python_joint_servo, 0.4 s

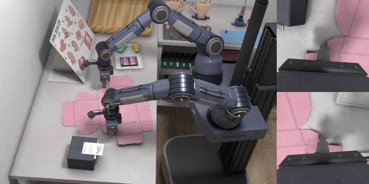R joints -11 56 -11 69 -13 57 12, 596 -161 25, 0 0 -100, 1 -100 0, 0. L joints 0 56 9 70 -32 61 24, 592 157 26, 0 0 -100, 1 -100 0, 0. Torso joints 473. Base. Camera 705 1253 1393, -14 -69 -71, -99 15 5
right.servo_j([-0.190, 0.984, -0.188, 1.205, -0.233, 1.003, 0.204])
right.gripper.move(0.000)
left.servo_j([-0.008, 0.977, 0.162, 1.221, -0.562, 1.064, 0.417])
left.gripper.move(0.000)
torso.move(0.473)
base.move(0.000, 0.000, 0.000)

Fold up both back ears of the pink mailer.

right.servo_j([-0.168, 0.991, -0.164, 1.211, -0.212, 0.976, 0.189])
left.servo_j([0.014, 0.986, 0.180, 1.227, -0.541, 1.033, 0.402])
